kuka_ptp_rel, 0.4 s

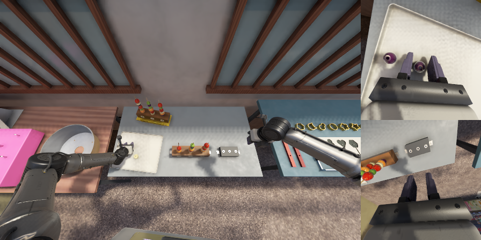R joints 69 66 -94 111 73 -72 48, 436 -355 318, 0 0 -100, 0 -100 0, 24. L joints 40 50 -111 77 -23 -36 -49, 408 413 33, 62 9 -78, 15 -99 0, 35. Torso joints 553. Base. Head 6 64. Camera 221 6 940, 43 4 -90, 10 -99 0

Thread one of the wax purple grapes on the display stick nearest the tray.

L: PTP_REL {A1 -0.56, A2 -0.71, A3 0.28, A4 -1.30, A5 -0.56, A6 0.40, A7 0.62}
